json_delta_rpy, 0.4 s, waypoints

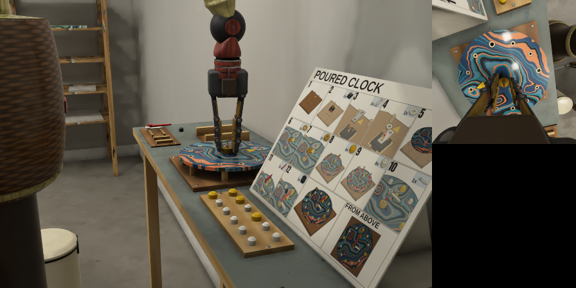R 573 -21 70, -1 0 -100, -97 26 1, 25. Base. Camera 200 -1029 369, 31 91 -27, 95 -32 -1

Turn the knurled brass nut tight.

{"arm": {"position": {"x": -0.5, "y": 0.5, "z": 0.3}, "rotation": {"roll": -0.4, "pitch": -0.4, "yaw": -51.6}, "grip": 0.15}, "base": {"forward": 0.0, "left": 0.1, "turn_left": 0.0}}
